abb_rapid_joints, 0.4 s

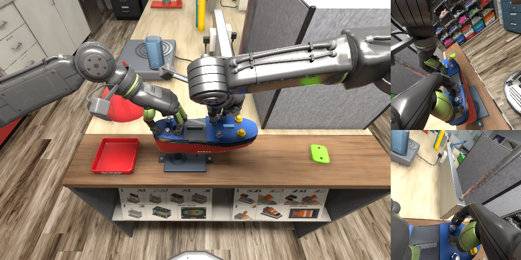R joints 104 20 -103 111 66 -97 120, 472 -63 1008, 3 -2 -100, 87 -50 4, 30, tips 15 25 124, 24 69 125, 6 70 125, -10 40 66, -21 39 60. L joints 79 45 -73 109 102 -65 -25, 423 74 1007, -1 -4 -100, -9 100 -4, 29, tips 15 -24 124, 24 -69 125, 6 -68 125, -10 -40 66, -21 -39 60. Torso joints 428. Base. Head 0 50. Camera 101 1 1392, 64 0 -77, 0 -100 0
T_ROB_R: MoveAbsJ [104.5,19.7,-103.0,110.7,66.0,-97.4,119.6], vmax, fine, tool0;
T_ROB_R: g_MoveTo 29.7;
T_ROB_R: Set_thumb [15.0,24.5,124.4];
T_ROB_R: Set_index [23.6,69.0,125.3];
T_ROB_R: Set_middle [6.0,69.5,125.0];
T_ROB_R: Set_ring [-9.9,40.0,66.1];
T_ROB_R: Set_little [-21.5,39.4,59.6];
T_ROB_L: MoveAbsJ [79.0,45.1,-73.3,108.6,101.7,-65.2,-24.8], vmax, fine, tool0;
T_ROB_L: g_MoveTo 29.0;
T_ROB_L: Set_thumb [14.7,-24.3,124.1];
T_ROB_L: Set_index [24.1,-68.9,125.1];
T_ROB_L: Set_middle [5.9,-67.7,124.6];
T_ROB_L: Set_ring [-9.9,-40.0,66.1];
T_ROB_L: Set_little [-21.3,-39.2,59.5];
Set_torso [427.8];
Set_base [0.0,0.0,0.0];
Set_head [0.0,50.0];

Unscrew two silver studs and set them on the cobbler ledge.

T_ROB_R: MoveAbsJ [103.9,19.5,-103.3,110.3,65.5,-97.0,119.7], vmax, fine, tool0;
T_ROB_R: Set_thumb [14.6,24.7,124.2];
T_ROB_R: Set_index [23.6,69.2,125.3];
T_ROB_R: Set_middle [6.0,69.7,125.0];
T_ROB_R: Set_ring [-10.0,40.0,66.2];
T_ROB_R: Set_little [-21.2,39.4,59.6];
T_ROB_L: MoveAbsJ [78.2,45.2,-73.4,108.5,101.2,-64.6,-25.3], vmax, fine, tool0;
T_ROB_L: g_MoveTo 30.1;
T_ROB_L: Set_thumb [15.1,-24.4,123.9];
T_ROB_L: Set_index [24.2,-69.1,125.2];
T_ROB_L: Set_middle [6.9,-69.8,125.5];
T_ROB_L: Set_ring [-10.0,-40.1,65.7];
T_ROB_L: Set_little [-21.1,-39.2,59.5];
Set_base [-0.2,-0.3,0.0];
